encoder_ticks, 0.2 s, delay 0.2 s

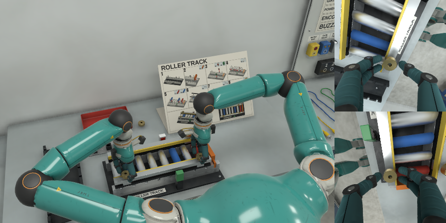R joints 128 48 -81 113 108 -84 96, 392 -16 114, 0 0 -100, 100 -7 0, 36, tips 0 -27 145, 12 26 146, -12 26 147. L joints 95 89 -52 129 -75 95 -98, 390 257 113, 1 0 -100, -95 -30 -1, 36, tips 0 27 146, 12 -26 147, -12 -26 147. Torso joints 405. Base. Camera -399 370 1003, 75 -25 -62, -31 -95 0
3504,2595,1121,3339,3279,1095,3138,36,0,-27,145,12,26,146,-12,26,147,3126,3056,1457,3510,1198,3134,938,36,0,27,146,12,-26,147,-12,-26,147,405,0,0,2048

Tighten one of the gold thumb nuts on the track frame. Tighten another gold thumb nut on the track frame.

3454,2587,1176,3339,3251,1052,2571,37,0,-27,145,12,26,146,-12,27,147,3143,3061,1429,3511,1199,3121,1514,37,0,27,146,12,-26,147,-12,-27,147,407,0,0,2048
